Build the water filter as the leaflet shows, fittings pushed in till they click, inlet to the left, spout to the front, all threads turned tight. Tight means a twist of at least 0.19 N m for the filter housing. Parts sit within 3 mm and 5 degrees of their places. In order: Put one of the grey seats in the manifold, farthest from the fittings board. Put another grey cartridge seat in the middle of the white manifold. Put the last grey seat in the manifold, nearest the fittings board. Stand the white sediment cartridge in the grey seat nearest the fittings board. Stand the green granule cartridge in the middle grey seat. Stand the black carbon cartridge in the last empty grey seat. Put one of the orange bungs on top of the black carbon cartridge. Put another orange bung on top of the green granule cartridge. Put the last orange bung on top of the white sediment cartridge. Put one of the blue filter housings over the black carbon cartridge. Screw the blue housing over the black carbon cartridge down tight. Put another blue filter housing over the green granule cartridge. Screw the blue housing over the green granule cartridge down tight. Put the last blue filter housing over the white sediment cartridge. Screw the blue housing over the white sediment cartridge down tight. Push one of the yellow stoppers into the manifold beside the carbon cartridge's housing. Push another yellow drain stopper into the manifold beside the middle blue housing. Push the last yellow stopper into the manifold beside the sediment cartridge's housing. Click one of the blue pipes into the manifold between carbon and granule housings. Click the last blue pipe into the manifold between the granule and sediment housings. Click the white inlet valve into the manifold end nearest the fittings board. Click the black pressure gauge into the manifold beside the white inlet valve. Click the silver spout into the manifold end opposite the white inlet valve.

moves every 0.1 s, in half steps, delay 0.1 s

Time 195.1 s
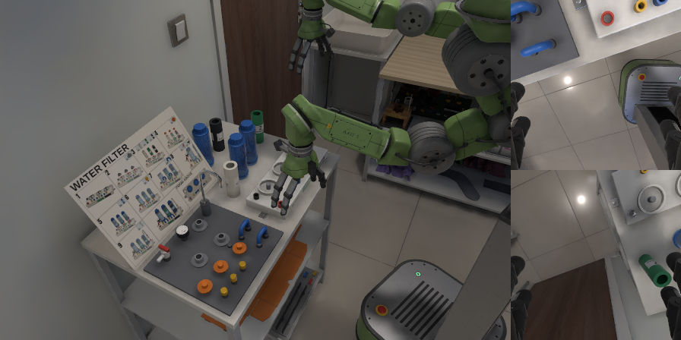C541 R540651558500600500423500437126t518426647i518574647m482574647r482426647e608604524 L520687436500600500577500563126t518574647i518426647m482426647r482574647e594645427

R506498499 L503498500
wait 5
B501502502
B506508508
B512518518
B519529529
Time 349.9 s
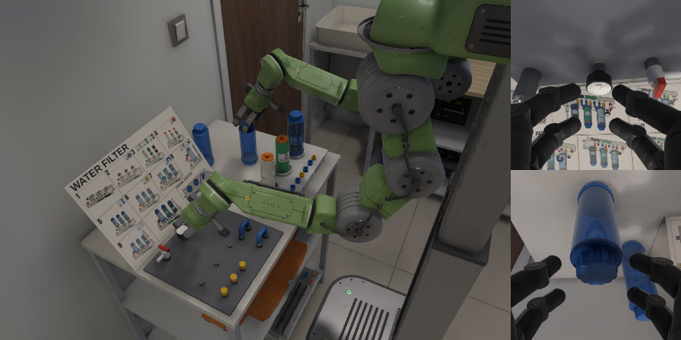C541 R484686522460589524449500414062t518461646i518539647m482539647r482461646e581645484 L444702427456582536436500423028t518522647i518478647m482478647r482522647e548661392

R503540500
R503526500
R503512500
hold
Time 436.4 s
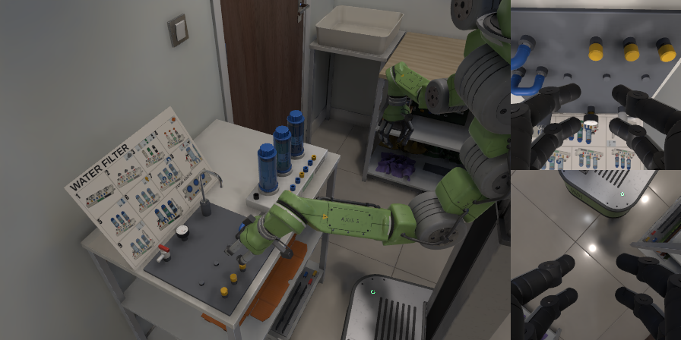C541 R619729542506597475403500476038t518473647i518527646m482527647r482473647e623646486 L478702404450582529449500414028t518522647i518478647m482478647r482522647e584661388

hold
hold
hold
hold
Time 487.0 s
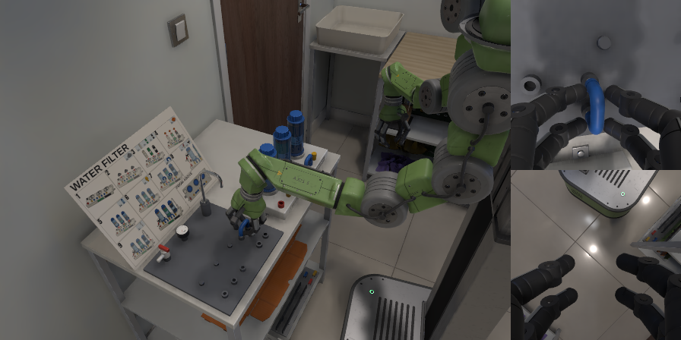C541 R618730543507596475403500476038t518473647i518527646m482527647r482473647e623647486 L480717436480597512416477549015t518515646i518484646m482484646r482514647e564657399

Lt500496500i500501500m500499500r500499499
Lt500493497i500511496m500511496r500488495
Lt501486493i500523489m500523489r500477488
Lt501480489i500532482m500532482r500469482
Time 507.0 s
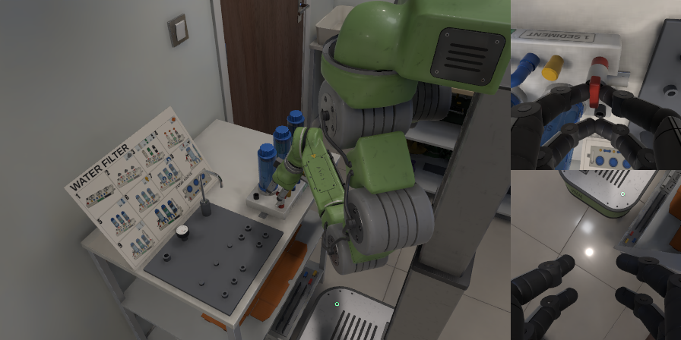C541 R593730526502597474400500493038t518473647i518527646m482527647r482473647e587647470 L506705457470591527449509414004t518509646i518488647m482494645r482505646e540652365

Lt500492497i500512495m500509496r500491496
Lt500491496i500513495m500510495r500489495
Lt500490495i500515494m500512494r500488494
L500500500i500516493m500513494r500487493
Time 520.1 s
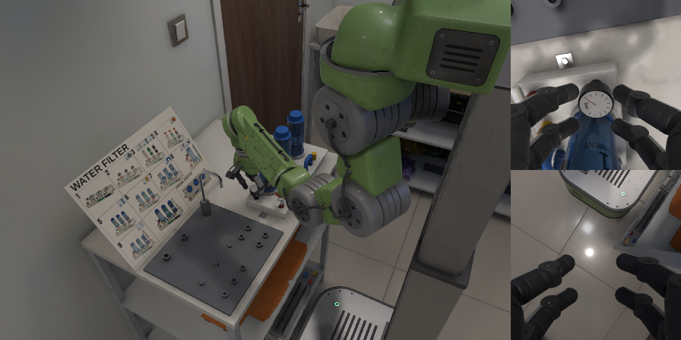C541 R592730527502596474400500493038t518473647i518527646m482527647r482473647e587646470 L489704466510599510425500566031t519523646i518476646m482475646r482524646e525652396

L487406469505452497500
L480414461507438495500
L474428459507432495500m500500501
L468442459508430496500
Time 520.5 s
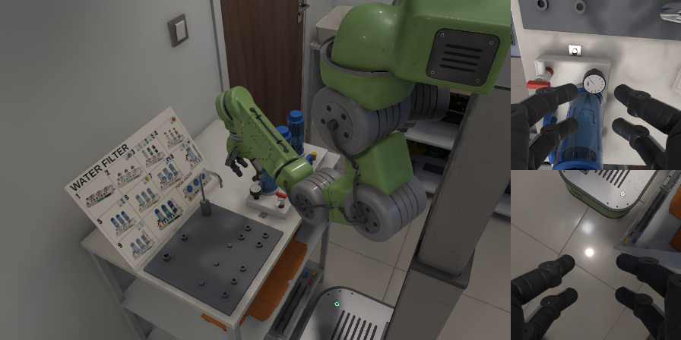C541 R592730527502596474400500493038t518473647i518527646m482527647r482473647e587646470 L486685460507598517408500540032t518524647i518476646m482475646r482525647e527645391

L466450460508428496500
L463458460508428499500
L460464463507430501500
L459470465507430503500
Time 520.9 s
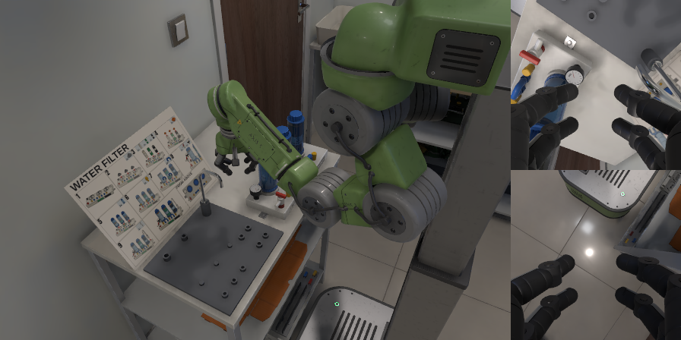C541 R592730527502596474400500493038t518473647i518527646m482527647r482473647e587646470 L478674452498597525401501489032t518524647i518476646m482475647r482524647e530641386

Re500498500 L456472465507430503500e506510492
L455476467507430503500e500512497
L452480467506430505500
L451482469505430507500
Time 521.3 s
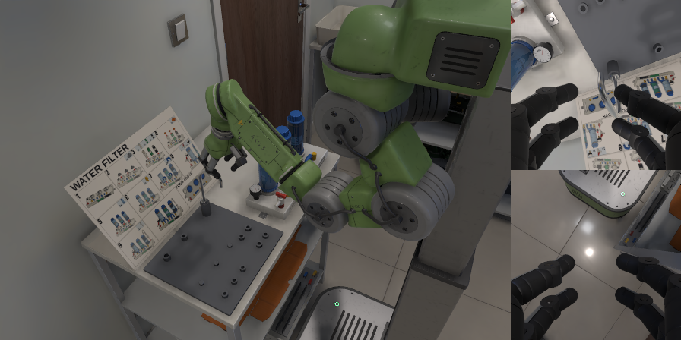C541 R592730527502596474400500493038t518473647i518527646m482527647r482473647e587646470 L468668445483595526419501441032t518524647i518476646m482475647r482524647e531642384

L448484469504430508500
L447486470503430510500
L447488470503430510500
L446490472503430510500
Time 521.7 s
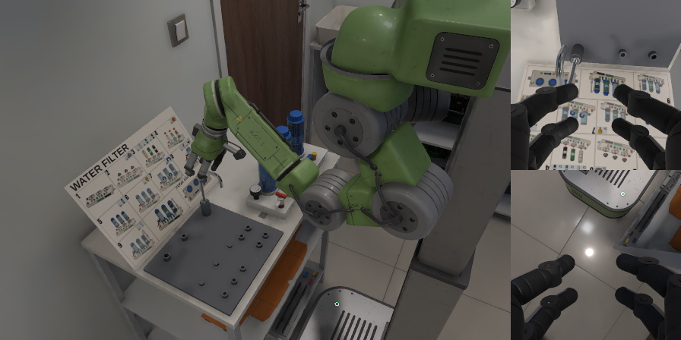C541 R592730527502596474400500493038t518473647i518527646m482527647r482473647e587646470 L456664439467593516460501409032t518524647i518476646m482475647r482524647e530640385

L442492474500428510500
L442494474500430510500
L443496475498430509500
L445500476497430510500
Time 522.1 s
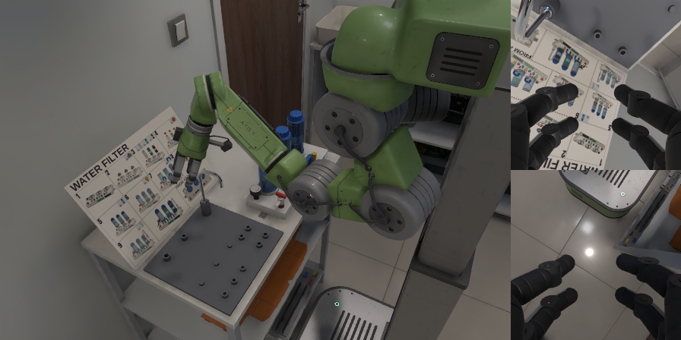C541 R592730527502596474400500493038t518473647i518527646m482527647r482473647e587646470 L443663433458591496511501401032t518524647i518476646m482475647r482524647e524638390

L447500480495434509500
L455504482497444507500
L466504485496456505500
L478508490498474503500
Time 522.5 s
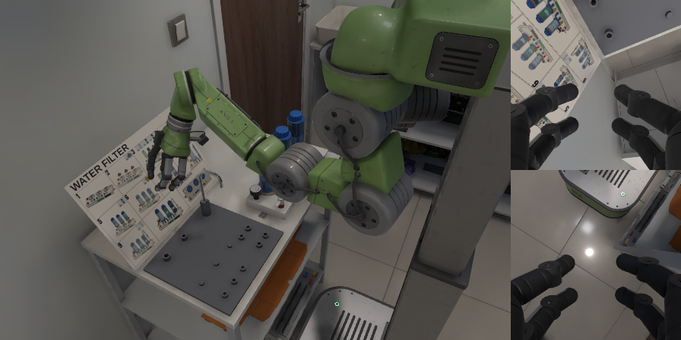C541 R592730527502596474400500493038t518473647i518527646m482527647r482473647e587646470 L431663428461588472559500419032t518524647i518476646m482475647r482524647e511632400

L488508493499488502500
L497508495
hold
hold
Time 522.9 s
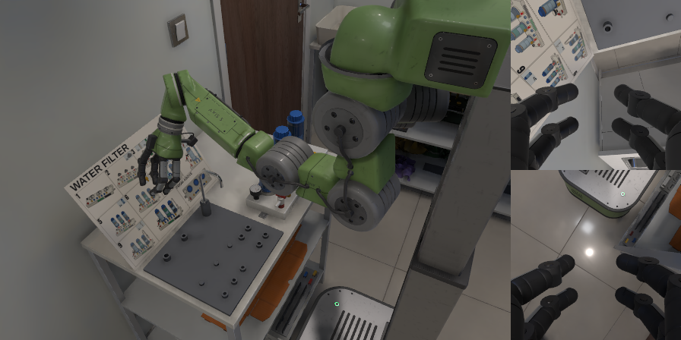C541 R592730527502596474400500493038t518473647i518527646m482527647r482473647e587646470 L428665426463587467566500425032t518524647i518476646m482475647r482524647e509631401

hold
hold
B499494500
B498483500
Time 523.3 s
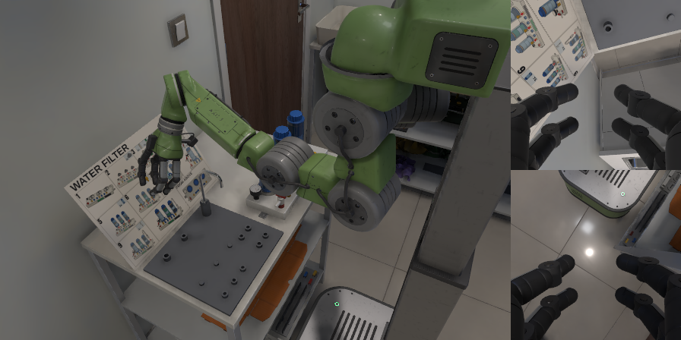C541 R592730527502596474400500493038t518473647i518527646m482527647r482473647e587646470 L428665427463587468566500425032t518524647i518476646m482475647r482524647e509631401

B497471500
B496461500
B495452500
L507496508499500502500 B494446501
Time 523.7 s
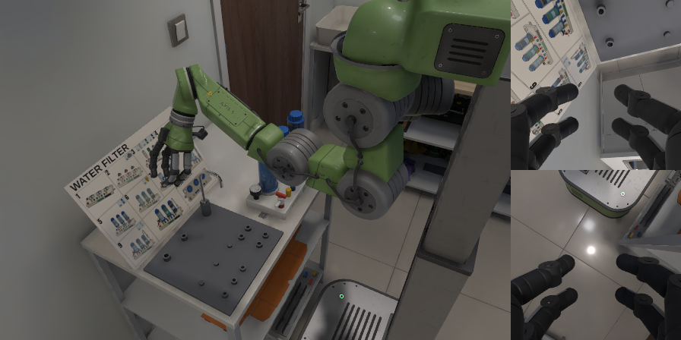C541 R600730537502597474400501493038t518473647i518527646m482527647r482473647e594646479 L436665437463587468566500425032t518524647i518476646m482475647r482524647e516631409

B493443501
B493443500
B494446500
B495451500
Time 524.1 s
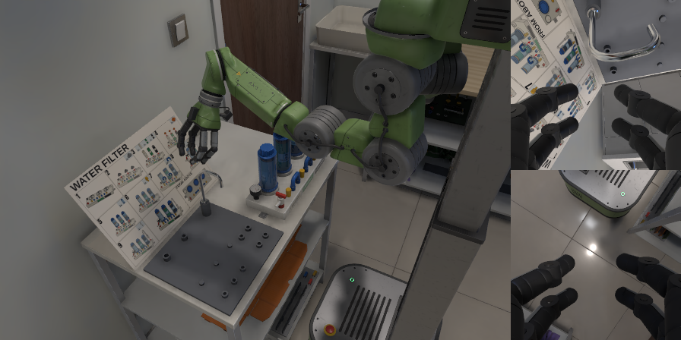C541 R615730557502596474400500493038t518473647i518527646m482527647r482473647e608646498 L451665457463587467566500425032t518524647i518476646m482475647r482524647e530632428

B495458500
B496467500
B498478500
hold
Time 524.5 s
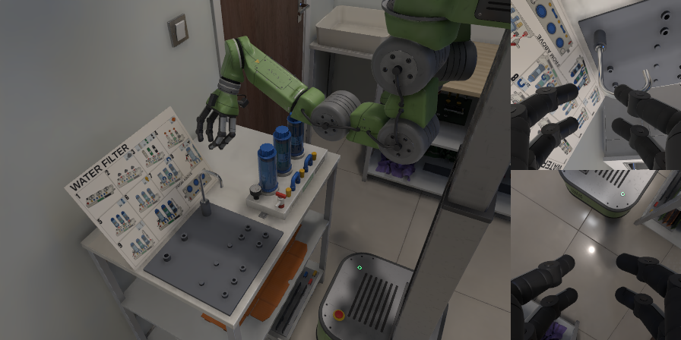C541 R625730571502596473400500493038t518473647i518527646m482527647r482473647e619646512 L461665471463587467566500425032t518524647i518476646m482475647r482524647e541632443

hold
hold
hold
hold
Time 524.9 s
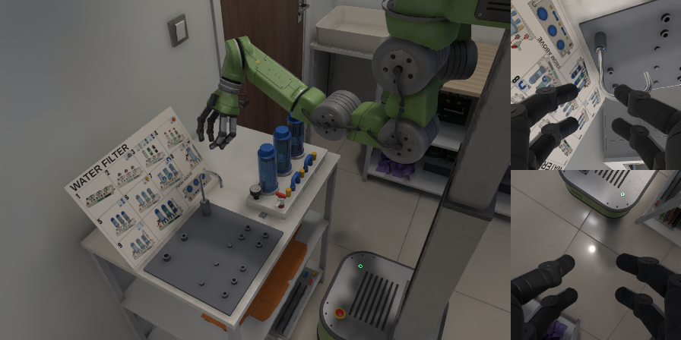C541 R625730571502597474400501493038t518473647i518527646m482527647r482473647e620646514 L461665470463587468566500425032t518524647i518476646m482475647r482524647e543632445

hold
hold
hold
hold
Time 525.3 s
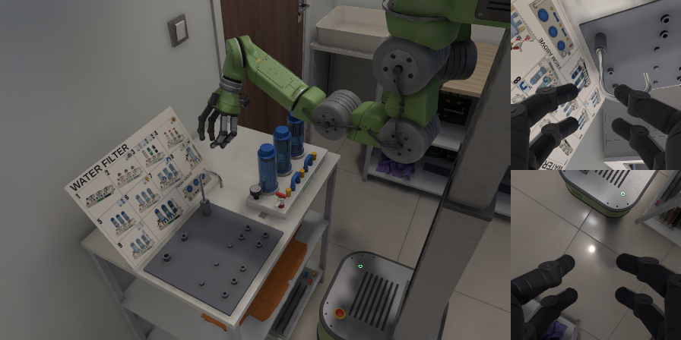C541 R626730572502596474400500493038t518473647i518527646m482527647r482473647e620646514 L462665471463587467566500425032t518524647i518476646m482475647r482524647e543632445

hold
L499506494t500497500i500502501m500503500r500497500
L501518493t500497499i500504499m500505499r500495499
L502542491t500490497i500514496m500515495r500485495
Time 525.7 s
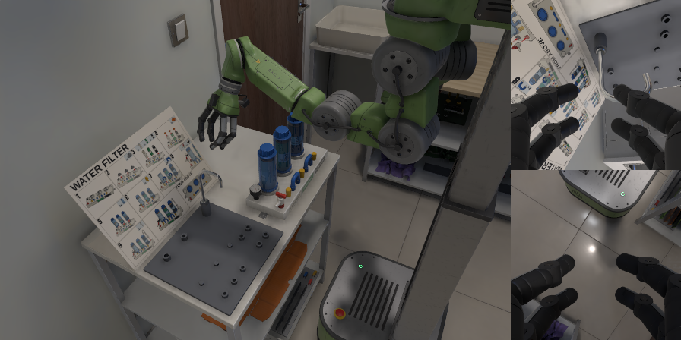C541 R625730571502596474400500493038t518473647i518527646m482527647r482473647e620646514 L461666471463587467566500425030t518522647i518476647m482477647r482523647e543632445

L500564490t500498499i500503499m500503499r500497499
L497580488t500502501i500498501m500497501r500503501
L495588483
L491590480t500502501
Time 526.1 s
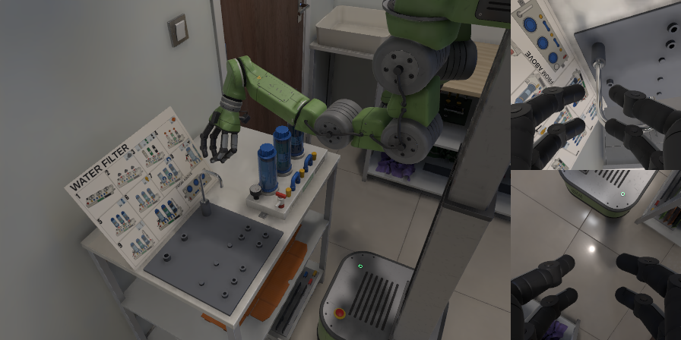C541 R625730572502596474400500493038t518473647i518527646m482527647r482473647e620646514 L461680469463587467566500425023t518520646i518481646m482481646r482519646e544637443

L487584477
L486568479
L487552484
L493536492
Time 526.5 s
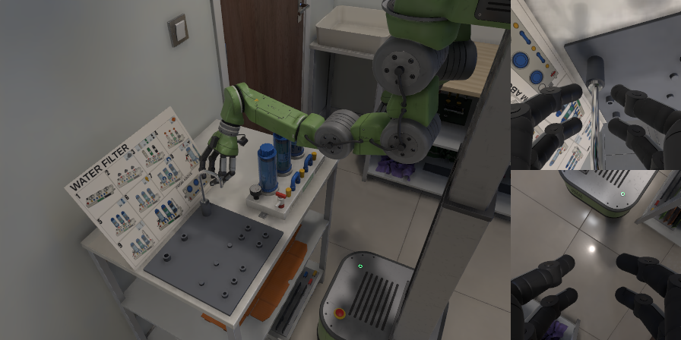C541 R625730571502596474400500493038t518473647i518527646m482527647r482473647e620646514 L458697465463587467566500425025t518521647i518479646m482479646r482521646e544643441

L498522496
L501510496
hold
hold
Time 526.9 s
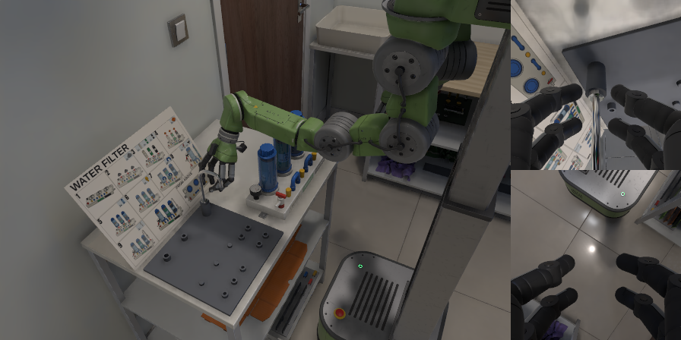C541 R625730571502596474400500493038t518473647i518527646m482527647r482473647e620646514 L457701464463587467566500425025t518521647i518479646m482479646r482521646e544645441

hold
L498508496
L492520491499500502500
L488532486
L484536485
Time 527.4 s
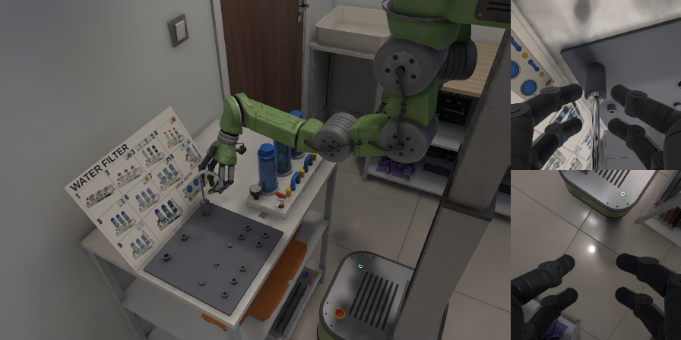C541 R625730571502596474400500493038t518473647i518527646m482527647r482473647e620646514 L456704463462587467566500425025t518521647i518479646m482479646r482521646e543646441

L487530487
L493520489
hold
hold
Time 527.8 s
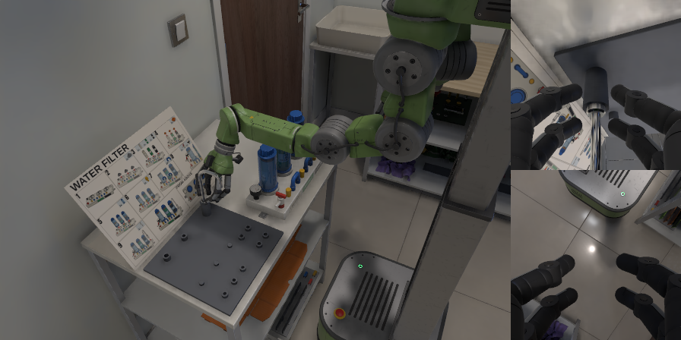C541 R625730571502596474400500493038t518473647i518527646m482527647r482473647e620646514 L453710461462587467566500425025t518521647i518479646m482479646r482521646e542647441

hold
hold
Lm500509500r500491500
Lm500518493r500482493
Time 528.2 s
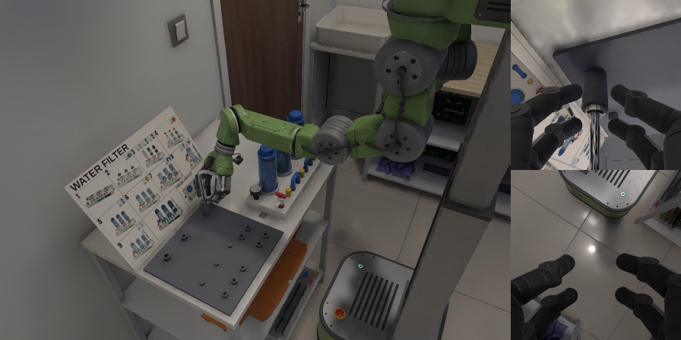C541 R625730571502596474400500493038t518473647i518527646m482527647r482473647e620646514 L453710460462586467566500425025t518521647i518479646m482479646r482521646e542647441

Lm500518493r500482493
L501500498m500518491r500482491
Lm500517491r500483491
hold
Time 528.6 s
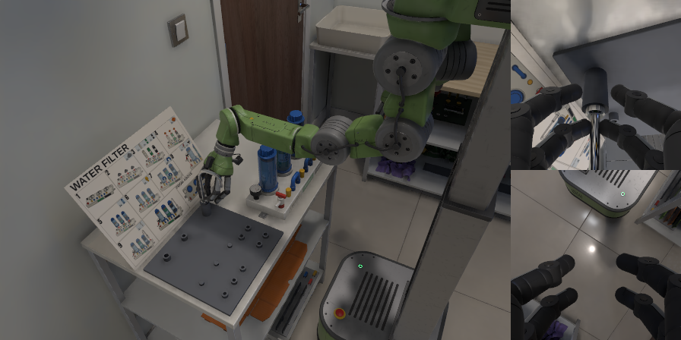C541 R625730571502596474400500493038t518473647i518527646m482527647r482473647e620646514 L453710460462586467566500425025t518521647i518479646m482489643r482510643e542647441

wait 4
L501484498
L501468498
L501448498
L502436501
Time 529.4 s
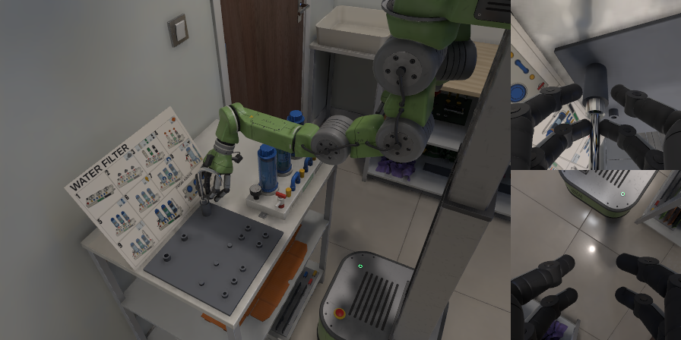C541 R625730571502596474400500493038t518473647i518527646m482527647r482473647e620646514 L453707460462586467566500425025t518521647i518479646m482490643r482510643e542646441

L505430504
L511432512
L525438533
L538444556498498499500
